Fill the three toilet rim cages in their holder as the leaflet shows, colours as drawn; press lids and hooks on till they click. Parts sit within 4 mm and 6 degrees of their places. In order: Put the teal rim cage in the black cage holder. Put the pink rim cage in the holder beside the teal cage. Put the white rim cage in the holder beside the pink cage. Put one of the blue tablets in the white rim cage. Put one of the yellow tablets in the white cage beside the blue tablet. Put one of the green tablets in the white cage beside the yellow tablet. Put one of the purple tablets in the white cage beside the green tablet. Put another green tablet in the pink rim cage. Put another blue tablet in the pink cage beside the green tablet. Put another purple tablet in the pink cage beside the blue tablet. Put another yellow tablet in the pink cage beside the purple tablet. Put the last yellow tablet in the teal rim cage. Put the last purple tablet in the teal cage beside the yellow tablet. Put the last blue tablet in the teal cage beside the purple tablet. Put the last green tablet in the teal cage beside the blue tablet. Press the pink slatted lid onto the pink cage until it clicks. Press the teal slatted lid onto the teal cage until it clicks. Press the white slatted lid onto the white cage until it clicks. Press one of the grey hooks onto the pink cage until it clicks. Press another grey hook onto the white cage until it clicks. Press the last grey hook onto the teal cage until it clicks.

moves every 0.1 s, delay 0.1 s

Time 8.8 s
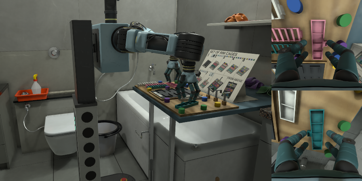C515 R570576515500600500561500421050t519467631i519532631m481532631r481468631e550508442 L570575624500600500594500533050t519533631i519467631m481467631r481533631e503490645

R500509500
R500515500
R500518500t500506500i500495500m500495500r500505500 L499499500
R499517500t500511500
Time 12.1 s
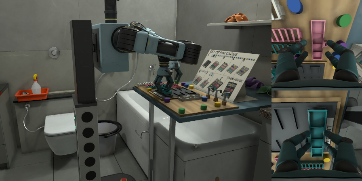C515 R546577567500600500406500467033t519477630i519526631m481525631r481477630e563518492 L570575624500600500594500533050t519533631i519467631m481467631r481533631e503489645

hold
hold
R500499499
R500499498
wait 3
R500501499500499500500
R500503499
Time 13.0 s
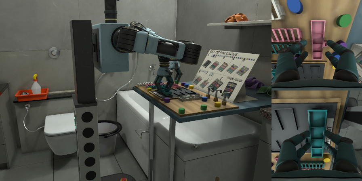C515 R546577566500600500406500466033t519477630i519526631m481525631r481477630e563518492 L570575624500600500594500533050t519533631i519467631m481467631r481533631e503489645

R500505499500499500500
R500506499
R499506499
R499504499
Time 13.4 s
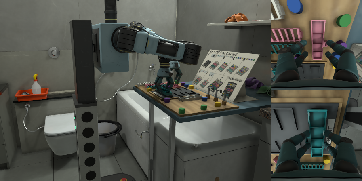C515 R547579566500600500406500465033t519477630i519526631m481525631r481477630e563518492 L570575624500600500594500533050t519533631i519467631m481467631r481533631e503489645

hold
hold
R499500499
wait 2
R499500499t500510498i500483495m500483495r500515496 L500504499
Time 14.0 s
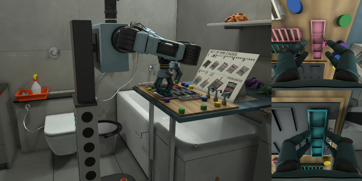C515 R546580566500600500406500465033t519477630i519526631m481525631r481477630e562519492 L570575624500600500594500533050t519533631i519467631m481467631r481533631e503489645

R499501499t500499500i500499500m500499500r500499500 L501509499e504511499
Rt500498500i500502500m500502500r500498500 L502515499e503516500
Rt500497500i500504500m500504500r500497500 L501518499t500494500i500506500m500506500r500494500e503517500
Rt500494500i500506500m500506500r500495500 L499517499500500499500t500497499i500505499m500505499r500495499
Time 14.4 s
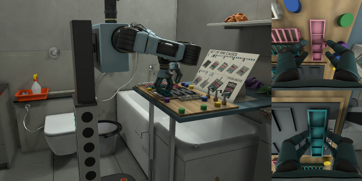C515 R546580566500600500406500465036t519475630i519527631m481527631r481474631e562519492 L571578624500600500594500533050t519533631i519467631m481467631r481533631e503492645

R499499500t500493500i500507500m500506500r500494500 L499513499t500486497i500521495m500521495r500479495
R499494499i500504500m500504500 L499507499t500495500i500505500m500505500r500495500
R500489499500499500500i500501500 Lt500500501i500498501m500498501r500501501
R505485495500494500500 Lt500490498i500516496m500516496r500482495
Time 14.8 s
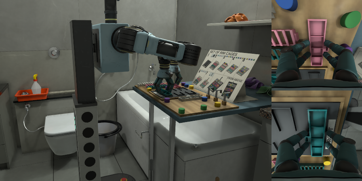C515 R546580566500600500406500465049t519468630i519533631m481532631r481469631e562519492 L571583624500600500594500533035t519526630i519475630m481475630r481526630e504495645

R511484491500487500500t500504500i500495500m500495500r500505500 Lt500477491i500534485m500534485r500464484
R521487483500477500500r500505500 L499497499t500470486i500544475m500544475r500456474
R529493476500467500500t500510500i500490500m500490500r500510500 L499491498t500474489i500541478m500541478r500459478
R536497470500459500500t500503500i500494499m500494499r500505499 L498481491t500476490i500539480m500539479r500462480
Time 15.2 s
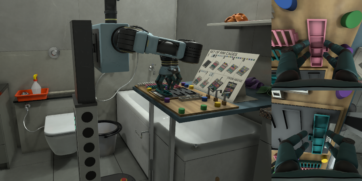C515 R550575564500600500412500453044t519470630i519530631m481530631r481471631e563516488 L571583624500600500594500533032t519524630i519475630m481475630r481524630e504496645

R539499467500454500500t500511497i500482495m500482495r500518495 L497471481t500477491i500538481m500538481r500463481
R541499465500452500500t500504500i500495500m500495500r500504500 L495466466t500478492i500537482m500537482r500464482
R542499465500452499500t500503501i500497501m500497501r500502501 L494467452i500536482m500536482
R543499465500451499500t500501502i500500502m500500502r500500502 L493476441
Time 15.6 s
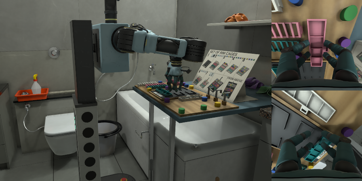C515 R563574553499600500447500415022t519480629i519517629m481517629r481483628e564513477 L570575619501600500594499533032t519524630i519475630m481475630r481524630e503491645

R542500465500452499500t500503501i500498501m500498501 L492486435500500501500t500479492r500465483
R540500468500454499500t500504501r500502501 L491493432
R536499471500459499500t500509497i500487495m500487495r500512496 L491495431i500536483m500536483r500466484
R527499477500467499500t500501500i500499500m500499500r500501500 L491496435e521494468
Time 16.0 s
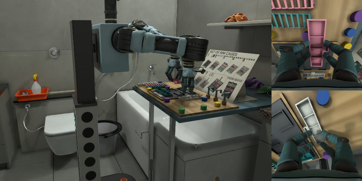C515 R578574541499600500501500400020t519482631i519517631m481517631r481483631e562511467 L568569598500600501594500533032t519524630i519475630m481475630r481524630e508487638

R518499484500477499500t500499500m500502501r500499501 L492498442
R509499491500487500500t500497501 L493506455
L495515469
L496521483
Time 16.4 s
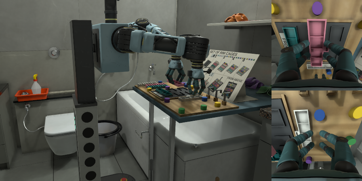C515 R586574535500600501531501405015t519484631i519515630m481515630r481485630e561510463 L566568579500600501594500533032t519524630i519475630m481475630r481524630e515485627

R500499501499500499500 L497521494
L498516499
hold
L499503500
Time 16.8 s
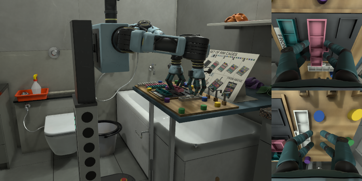C515 R586574534500600500534500406017t519483631i519516631m481517631r481484631e561510463 L565576573500600500594500533032t519524630i519475630m481475630r481524630e518489624

R498500500
hold
hold
hold
hold
